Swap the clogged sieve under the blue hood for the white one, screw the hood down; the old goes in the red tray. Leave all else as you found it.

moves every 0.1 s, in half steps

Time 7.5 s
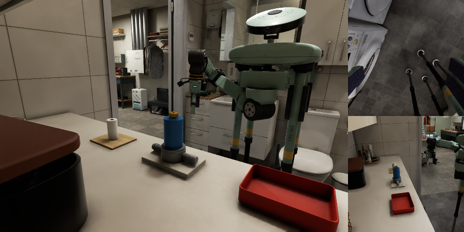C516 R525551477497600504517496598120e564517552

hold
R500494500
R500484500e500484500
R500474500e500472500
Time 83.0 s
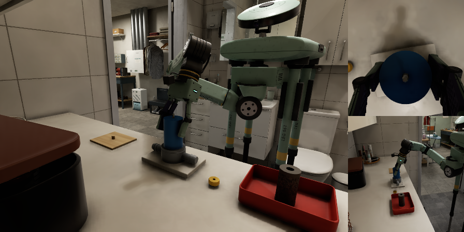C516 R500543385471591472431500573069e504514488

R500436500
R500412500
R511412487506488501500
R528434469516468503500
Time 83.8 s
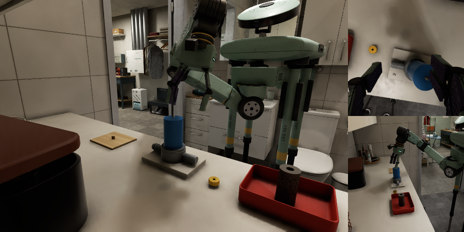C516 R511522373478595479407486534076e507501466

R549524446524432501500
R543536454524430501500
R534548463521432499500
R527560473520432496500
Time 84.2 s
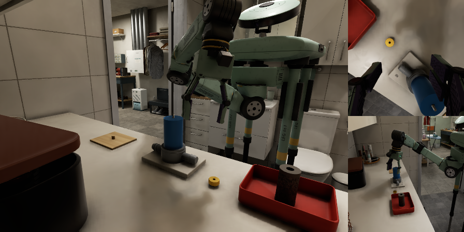C516 R520529363487598487403485482076e507505451

R522572477518430495484
R519578480516430495500e492538471
R518576482514434494500e495526478
R516566486512442493500e496526480
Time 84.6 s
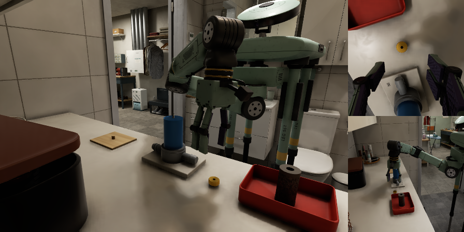C516 R524545359495600495424493436064e505513444

R512554488510452494500e497524483
R507540490505464494500e500508491
R504522495502478496500e502492501
hold
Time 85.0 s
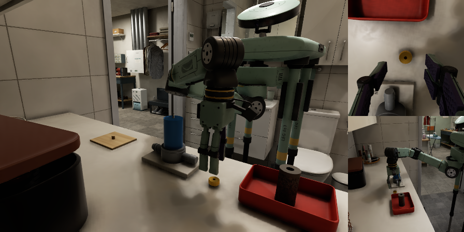C516 R526554357500600500444500417060e505515442

hold
R498500499
hold
hold
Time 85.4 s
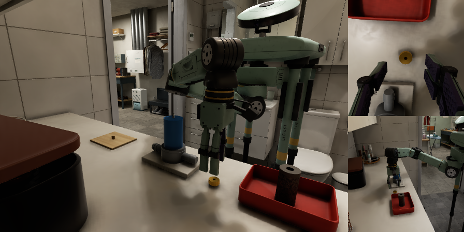C516 R526554357500600500445500417060e505515442

R500520500500500500481
R500540500
R500546500
R500542500
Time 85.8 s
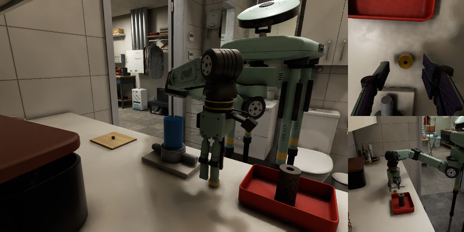C516 R526560357500600500445500417049e504518442

R500536500
R500528500
R500514500
hold
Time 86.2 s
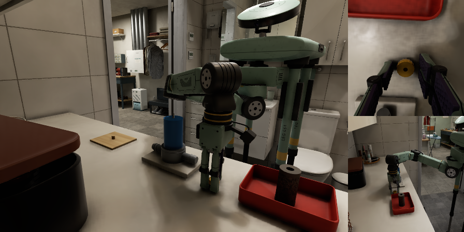C516 R526566357500600500445500417041e503521443

hold
R500500500500500500479
hold
hold
hold
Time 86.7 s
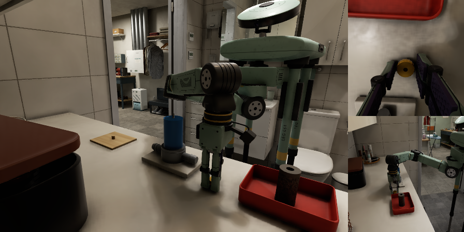C516 R526566357500600500444500417030e503521443

hold
hold
hold
R500500500500500500493
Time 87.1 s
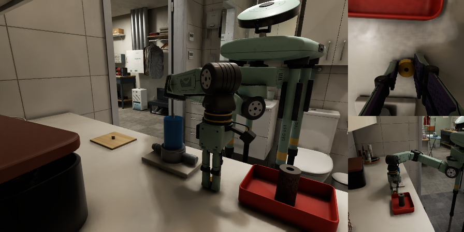C516 R526566357500600500444500417025e503521443

R500500500500500500504
hold
hold
hold
hold
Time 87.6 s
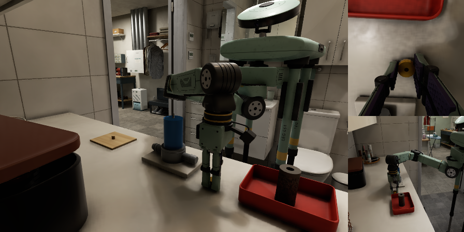C516 R526566357500600500444500417025e503521443

R499474502500498500500
R498446504500490500500
R493420510500470500500
R486408515500448500500
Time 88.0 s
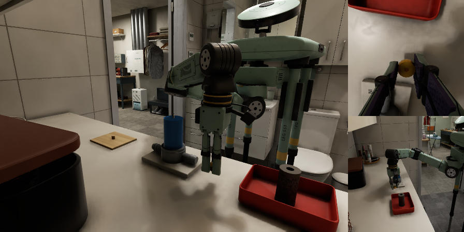C516 R525554358500600499458500409025e504517443

R481402520500434500500
R480402523502428501500
R479408525502426501500e517452511
R476412526502426501500e518452513
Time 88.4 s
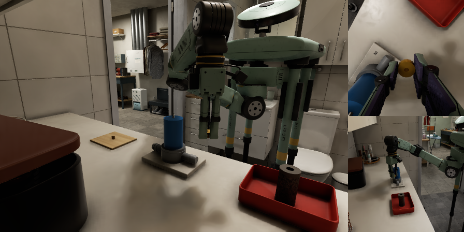C516 R520533363500600500510500400025e507509445

R468424533500424500500e509470518
R461446543500426500500e501482530
R450470556500426500500e497484552
R444486564500428500500e493490564
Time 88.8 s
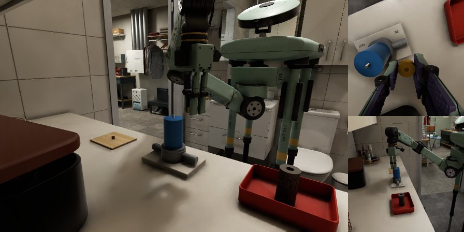C516 R511523373501600499560499420025e507504452

R444498564502434501500e491498563
R447504559501440503500e491502558
R461506543500456500500e495504542
R472504529500470500500e498502528
